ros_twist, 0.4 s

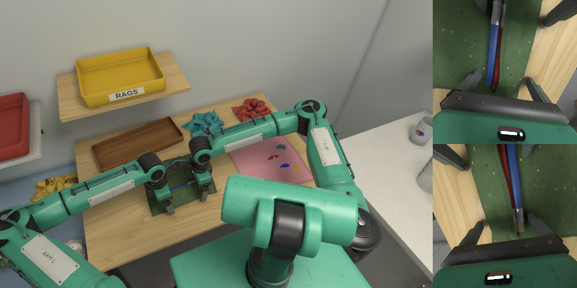R 505 -15 17, 0 11 -99, 100 3 0, 102. L 500 108 16, 0 -10 -99, -100 -4 0, 102. Base. Camera -68 157 921, 61 -27 -74, -39 -92 1

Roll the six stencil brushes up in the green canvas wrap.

right_twist: {linear: {x: -0.006, y: 0.002, z: 0.000}, angular: {x: 0.00, y: 0.00, z: -0.02}}
right_gripper: {position: 0.092}
left_twist: {linear: {x: -0.005, y: 0.001, z: -0.001}, angular: {x: 0.00, y: 0.00, z: -0.02}}
left_gripper: {position: 0.091}
cmd_vel: {linear: {x: 0.000, y: 0.000}, angular: {z: 0.000}}
